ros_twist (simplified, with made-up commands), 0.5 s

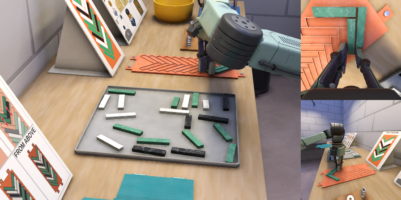R 584 -196 26, 0 0 -100, -72 70 0, 19. Base. Camera 564 1111 586, 13 -88 -46, -99 -15 1

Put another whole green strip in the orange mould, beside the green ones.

twist: {linear: {x: 0.003, y: 0.003, z: 0.025}, angular: {x: 0.00, y: 0.00, z: 0.00}}
gripper: {position: 0.021}
cmd_vel: {linear: {x: 0.000, y: 0.000}, angular: {z: 0.000}}
